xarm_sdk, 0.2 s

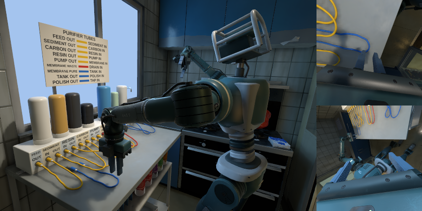R 452 -69 437, -32 65 -69, 35 -60 -72, 110. L 191 550 65, -2 -2 -100, -91 -40 2, 22. Base. Camera -293 778 431, 74 -64 -22, -65 -76 4
right.set_servo_cartesian([451.5, -69.5, 437.4, -133.7, -2.0, 28.2])
right.set_gripper_position(850)
left.set_servo_cartesian([190.6, 550.3, 65.4, 178.8, -0.5, -66.1])
left.set_gripper_position(173)
base.move(0.0, 0.0, 0.0)

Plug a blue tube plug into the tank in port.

right.set_servo_cartesian([451.0, -69.8, 437.4, -133.7, -2.0, 28.2])
left.set_servo_cartesian([190.6, 550.0, 65.8, 178.8, -0.5, -65.9])
base.move(0.1, 0.0, 0.0)
